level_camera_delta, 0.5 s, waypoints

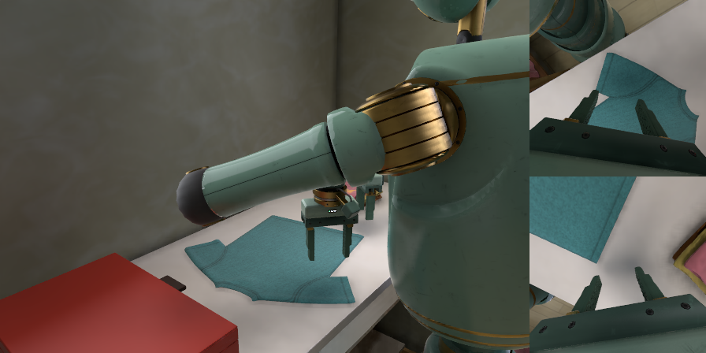R 267 471 1087, 0 100 0, -14 0 99, 60. L 125 445 807, 0 100 0, -99 0 -12, 66. Base. Camera 1312, -1 32 95, 100 3 0

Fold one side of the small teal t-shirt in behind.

R484515481500458500488 L512526480500535500489
